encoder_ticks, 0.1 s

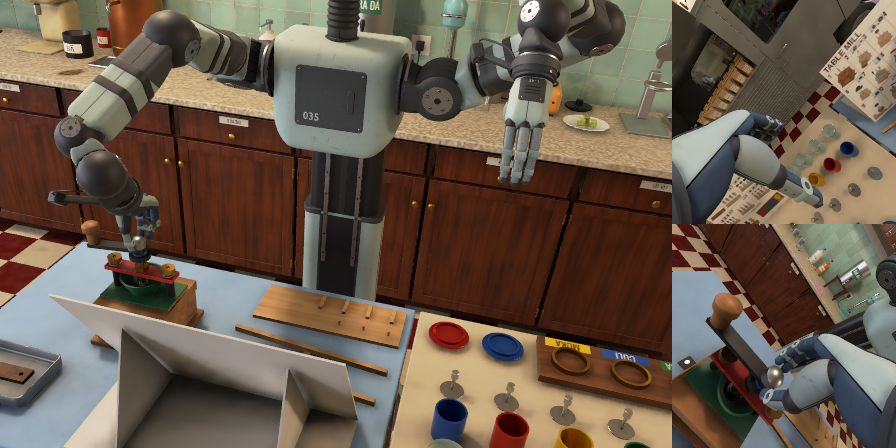R joints 117 -1 -20 68 -65 -83 -136, 465 -249 206, -1 0 -100, -100 -8 1, 34, tips 13 16 104, 20 63 105, 5 62 105, -8 34 55. L joints 170 61 47 110 79 -17 -47, 438 345 445, 0 0 -100, -100 0 0, 81, tips 13 10 103, 18 -89 104, 3 -89 105, -11 -90 102. Torso joints 814. Base. Camera 1241 282 776, -84 -19 -51, -25 97 6
3374,2040,1823,2817,1305,1107,496,34,13,16,104,20,63,105,5,62,105,-8,34,55,3982,2743,2583,3305,2952,1859,1518,81,13,10,103,18,-89,104,3,-89,105,-11,-90,102,814,0,0,2048

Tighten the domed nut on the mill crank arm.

3374,2042,1827,2818,1308,1105,500,34,14,16,104,20,63,105,5,62,105,-8,34,55,3982,2744,2582,3304,2952,1860,1516,81,13,10,103,18,-89,104,3,-89,105,-11,-90,102,814,0,0,2048
